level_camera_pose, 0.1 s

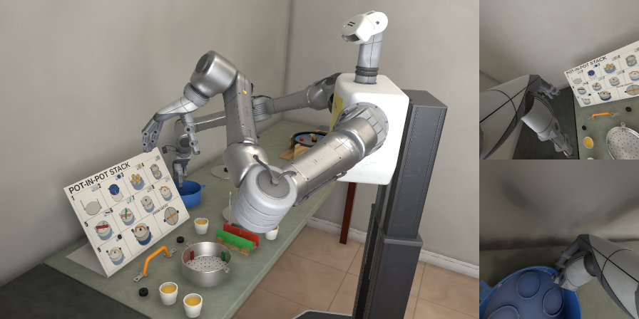R -230 790 1575, 12 94 -33, -33 35 88, 0, tips 17 41 134, 25 56 135, 7 56 135, -11 44 65. L -156 378 971, 0 100 0, 99 0 -13, 104, tips 9 10 133, 25 -112 135, 6 -113 135, -11 -113 131. Base. Camera 822, 1 39 92, 100 -4 0
R442697644512594467467535588000t500500500i500500500m500500500r500500500 L461594493500600500599500487104t500500500i500500500m500500500r500500500 B500500500

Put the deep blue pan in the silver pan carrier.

R442697644512593466467536587000t502518493i498492497m499489494r500501498
